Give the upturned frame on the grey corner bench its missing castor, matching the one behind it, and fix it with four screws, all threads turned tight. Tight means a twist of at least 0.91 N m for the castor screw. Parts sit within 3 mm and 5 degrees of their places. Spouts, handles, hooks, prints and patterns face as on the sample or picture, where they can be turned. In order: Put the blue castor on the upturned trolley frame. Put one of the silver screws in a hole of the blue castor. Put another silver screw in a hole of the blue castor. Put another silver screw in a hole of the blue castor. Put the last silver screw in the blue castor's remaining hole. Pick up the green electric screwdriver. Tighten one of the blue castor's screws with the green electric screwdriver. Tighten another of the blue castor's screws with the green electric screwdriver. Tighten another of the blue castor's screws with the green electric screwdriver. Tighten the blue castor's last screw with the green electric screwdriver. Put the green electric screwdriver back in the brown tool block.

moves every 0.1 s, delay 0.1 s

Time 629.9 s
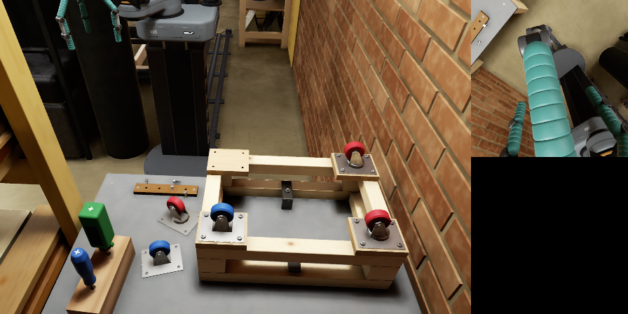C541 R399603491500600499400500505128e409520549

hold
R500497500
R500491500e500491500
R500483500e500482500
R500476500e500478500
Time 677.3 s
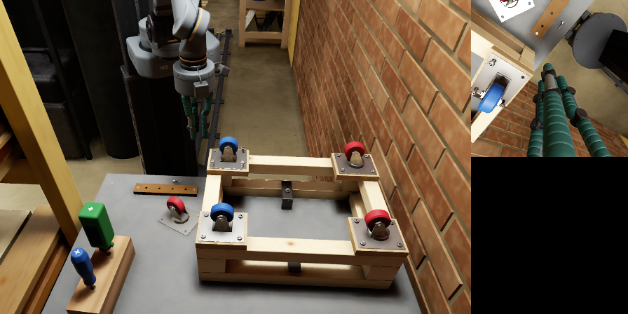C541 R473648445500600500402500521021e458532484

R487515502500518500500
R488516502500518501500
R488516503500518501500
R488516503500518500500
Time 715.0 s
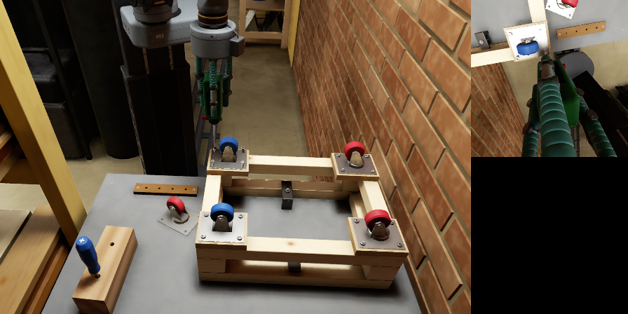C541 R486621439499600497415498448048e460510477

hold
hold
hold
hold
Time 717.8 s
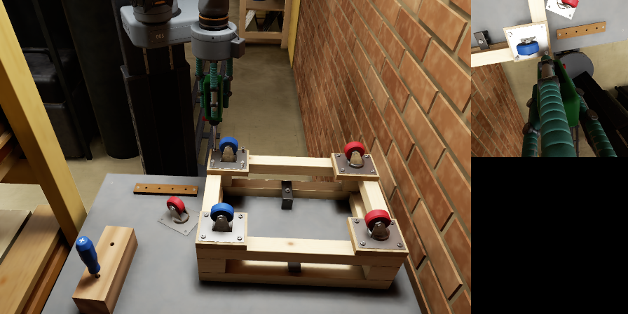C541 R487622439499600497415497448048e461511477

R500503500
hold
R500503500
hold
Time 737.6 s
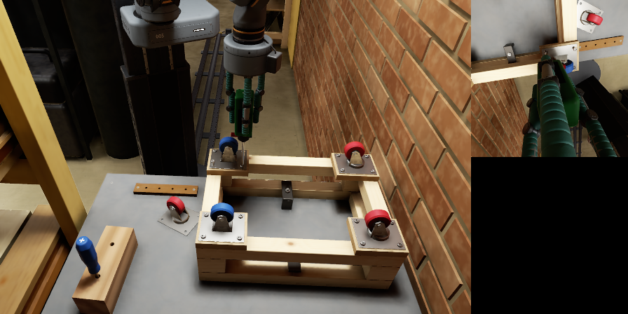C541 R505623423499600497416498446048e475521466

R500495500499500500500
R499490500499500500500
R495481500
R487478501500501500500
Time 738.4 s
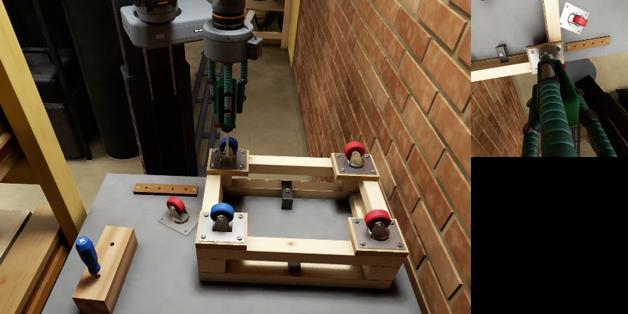C541 R491616423500600497415499448048e464515470

R482504502
R492507501
R498507500
R499505500
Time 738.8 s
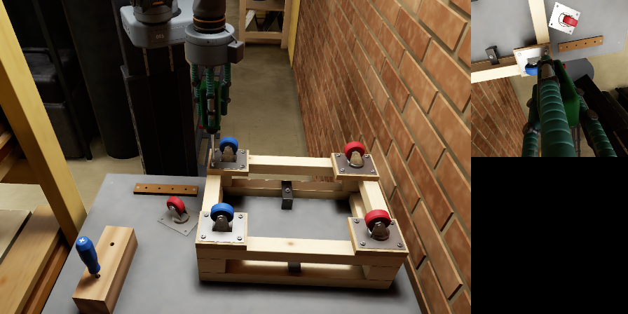C541 R486618424500600498414499449048e461514469

R500504500
R500503501
hold
R501504500
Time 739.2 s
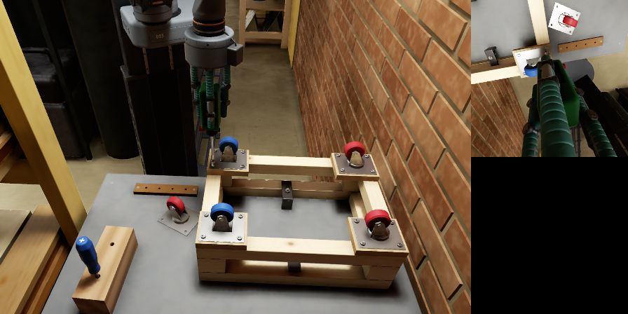C541 R486619424500600497414498449048e461515469

hold
hold
hold
R500504500
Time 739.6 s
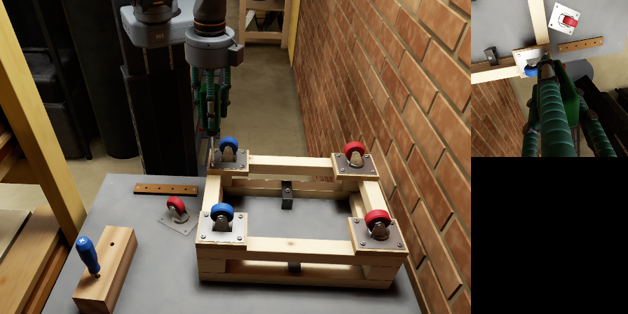C541 R486620424499600497414498448048e461515469

hold
hold
R500505500
hold
hold
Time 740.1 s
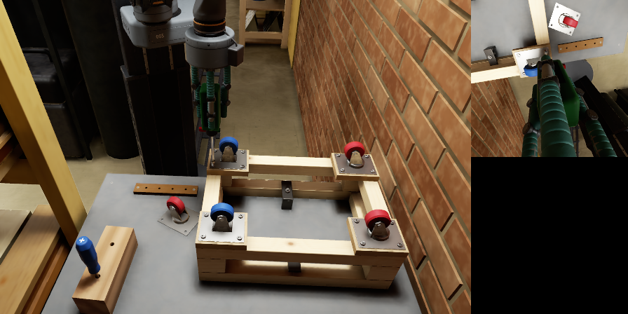C541 R486620424499600497415498447048e461515469

hold
R500506500
hold
hold
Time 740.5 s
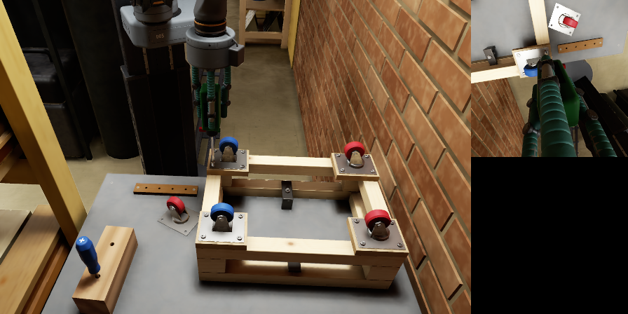C541 R486620424499600497415498447048e462515469

hold
R499506500
hold
hold
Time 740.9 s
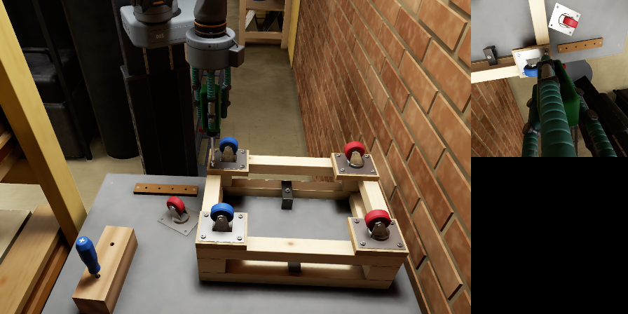C541 R486620424499600498415498447048e462515468

R500506500
hold
R500506500
hold
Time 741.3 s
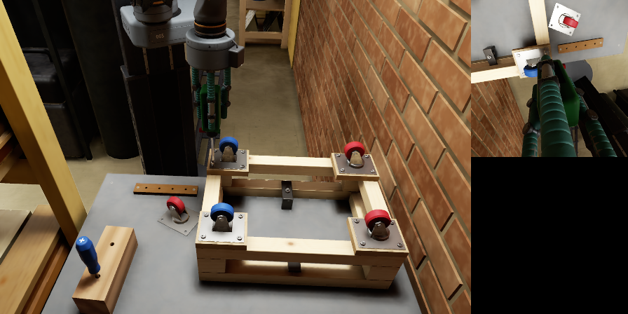C541 R486620424499600498415498447048e462515468

R500506500
hold
hold
hold
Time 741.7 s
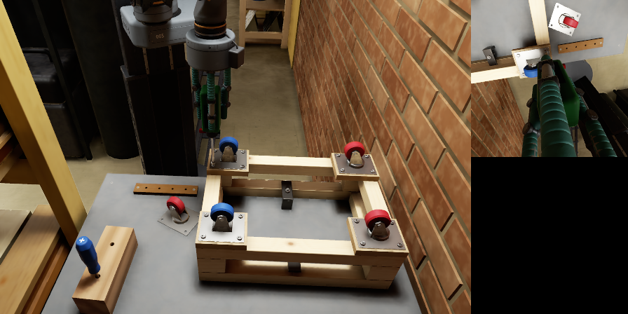C541 R486621424499600498415498447048e462515468

hold
R500505500
hold
hold
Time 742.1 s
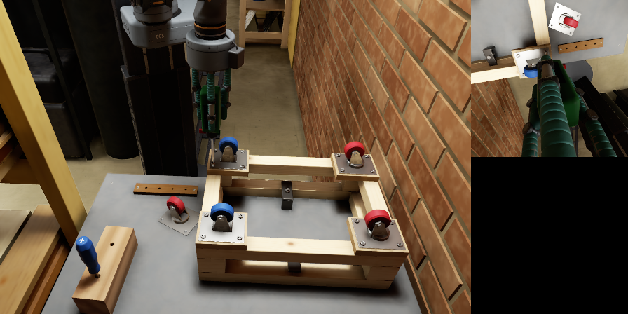C541 R486621424499600498415498447048e462515468

hold
hold
hold
R500504500
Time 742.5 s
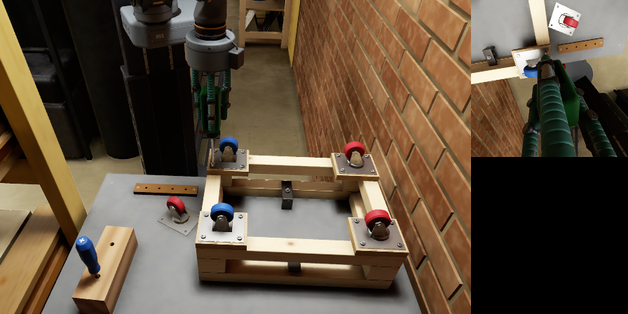C541 R486621424499600498415498447048e462516468

R500505500
hold
R500505500
hold
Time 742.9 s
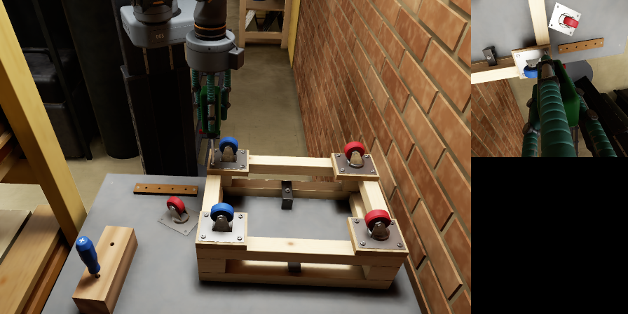C541 R486621424499600498415498447048e462516468

R500505500
hold
R500506500
hold
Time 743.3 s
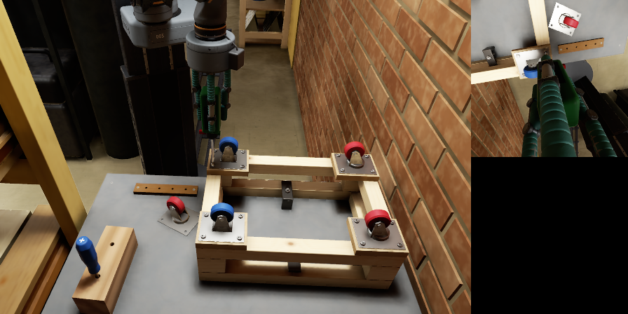C541 R486622424499600498415498447048e462516468

hold
R500506500
hold
R500506500
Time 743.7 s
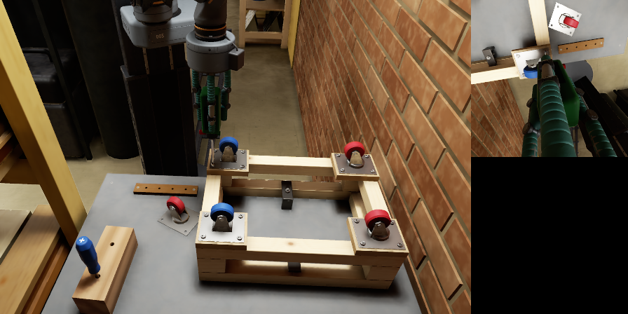C541 R486622424499600498415498447048e462516468

hold
R500506500
hold
R500506500
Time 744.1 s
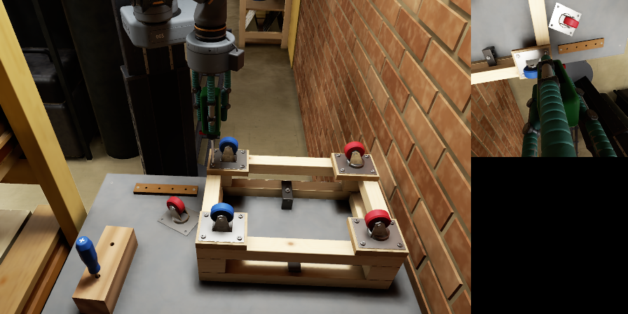C541 R486622424499600498415498447048e462516468

R500506500
R500506500
R500506500
R500506500
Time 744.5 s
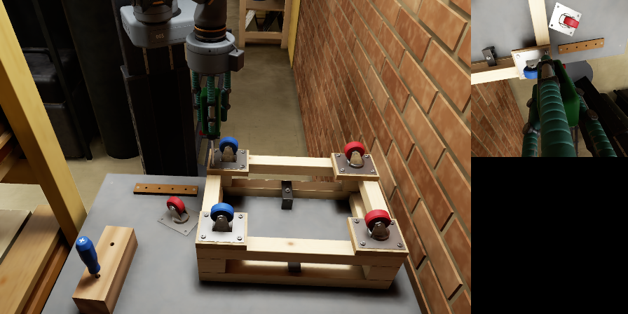C541 R486622424499600498415498447048e462516467

R500506500
R500506500
R500506500
R500506500
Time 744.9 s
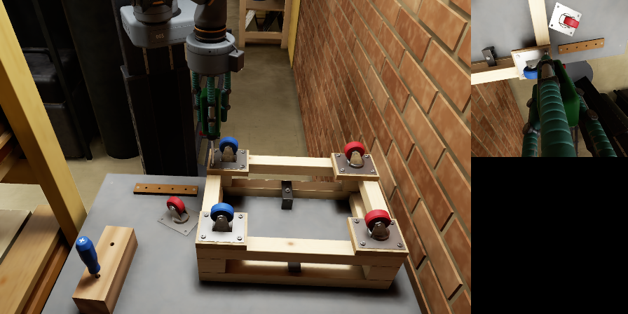C541 R486623424499600498415498447048e462516467

hold
R500506500499503499500
R500506500499506499500
hold
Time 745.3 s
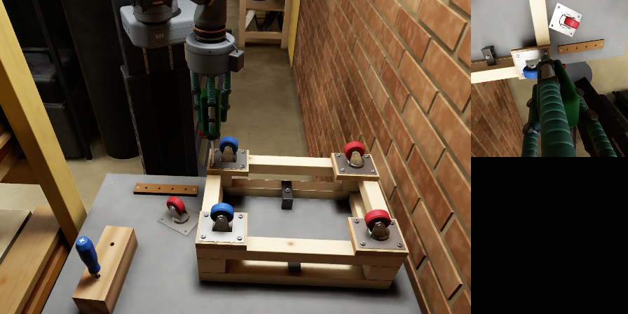C541 R486623424499600497416498446048e462516467

hold
R500503500500502500500
R500499500500500500500
R500494500499500500500
R499488499
R492479493
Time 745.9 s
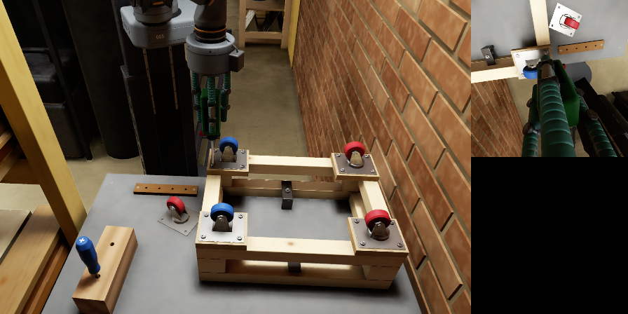C541 R486622424499600497417498445048e461515469

R483478487
R471488477
R462498469501501500500
R458503466
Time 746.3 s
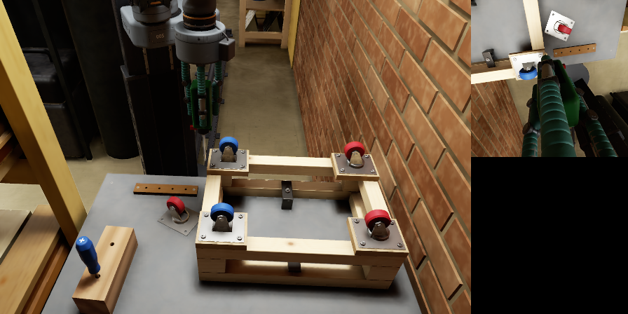C541 R479615418499600496416497445048e457515468

R458503466
R459505467499501500500
R460509468
R460513468499501500500
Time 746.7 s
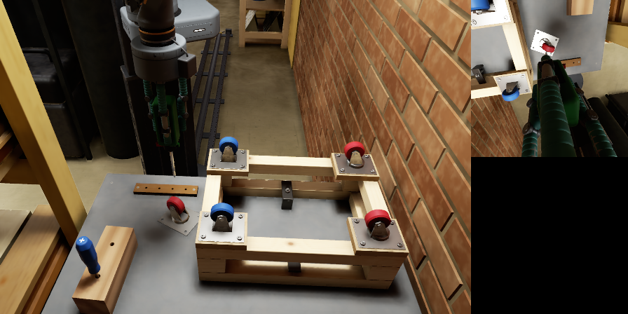C541 R459618402499600498416498446048e445523455

R461516468
R461519468499501500500
R463521469
R463522470499501500500
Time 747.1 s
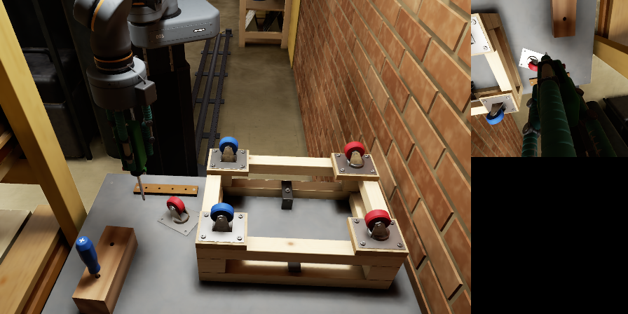C541 R444624390500600498415499447048e439531447

R465522471499501500500
R472525476
R480527483
R491521491
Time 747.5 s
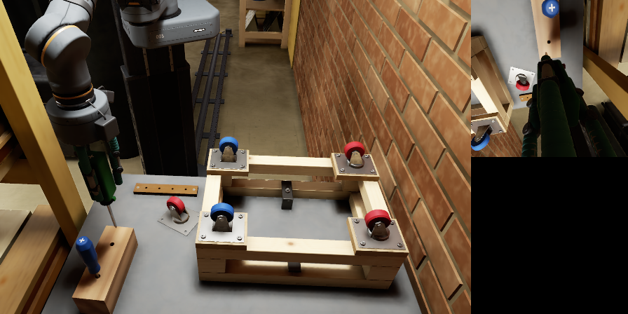C541 R429635378500600498414499448048e430549437

R498513496
R501505499
hold
hold
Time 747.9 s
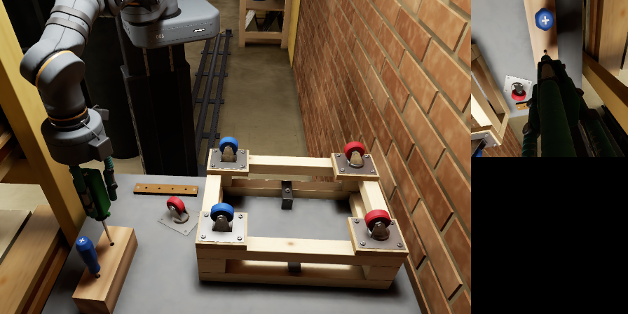C541 R427642376500600497414498448048e429555435

hold
hold
R501503500
R501507500
R501511500
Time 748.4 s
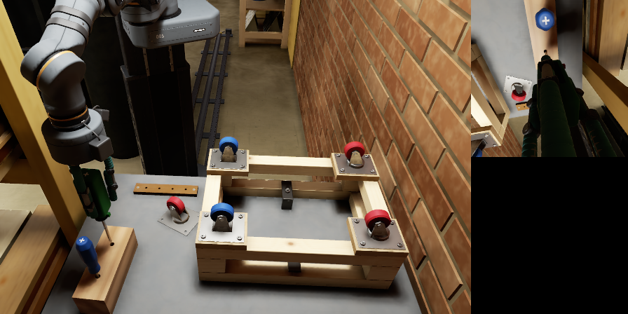C541 R427643376500600497414498448048e429556435

R500513500
R500519500
R500523500500501500500
R500524499
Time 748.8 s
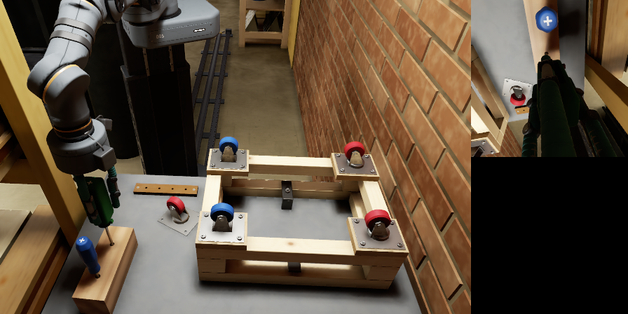C541 R427650376499600498414498448048e429561434

R500523500
R500516500
R500509500
R500503500
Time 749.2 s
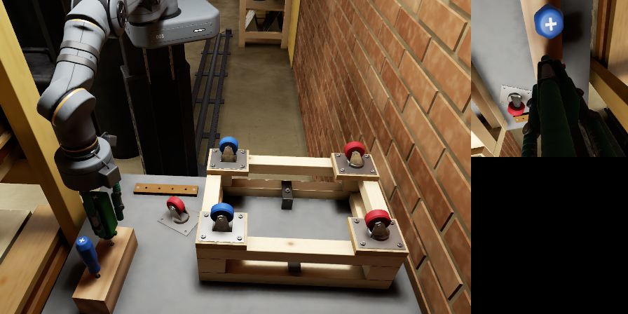C541 R427659375499600498414498449048e429565433

hold
hold
R500500500500500500518
hold
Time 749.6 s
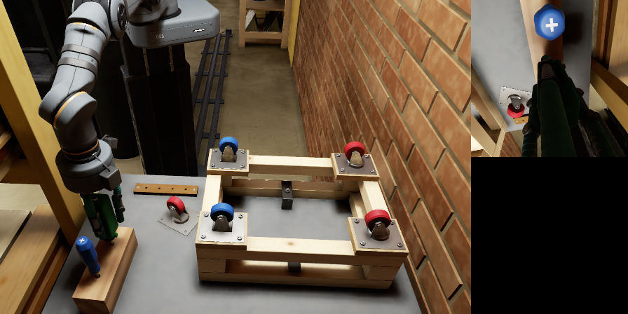C541 R427660375499600498414498449048e429566433

hold
hold
hold
hold
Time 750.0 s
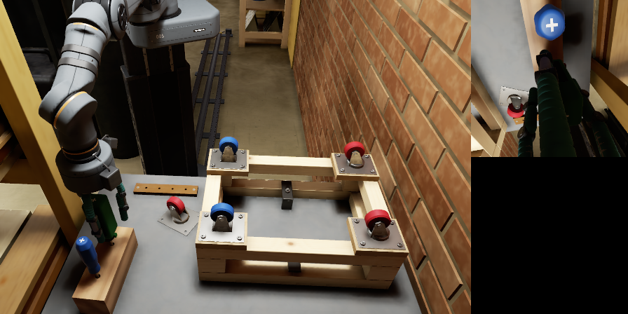C541 R427660375499600498414498449066e429566433

R499498500
R499493500
R500484500
R500474501
R500464501
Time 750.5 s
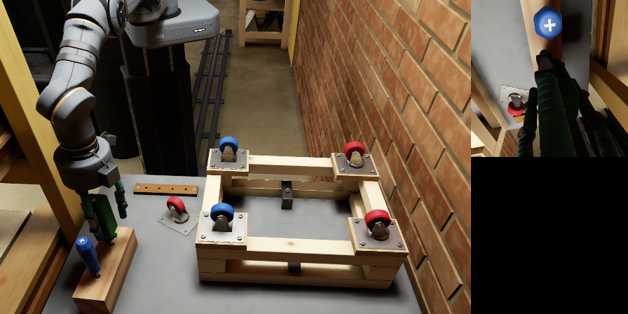C541 R427655375499600497414498449066e429562434

R500455501
R503453503
R509454507
R519462514
